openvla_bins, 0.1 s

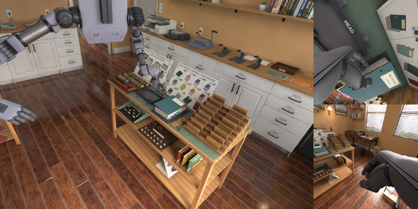R -573 56 826, 25 49 84, 91 17 -38, 14, tips 15 32 125, 22 62 125, 5 61 126, -11 40 66, -27 37 60. L 67 -90 1516, 65 69 -30, 35 -63 -69, 25, tips 15 -27 124, 22 -67 125, 5 -67 125, -11 -40 66, -27 -38 59. Base. Camera 867, 8 -82 -56

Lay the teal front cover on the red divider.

128 128 128 128 128 128 37 128 128 128 128 128 128 128 128 128 128 128 128 128 128 128 125 127 125 122 97 117 120 128 131 128 128 125 128 128 125 128 128 128 128 128 128 128 128 128 128
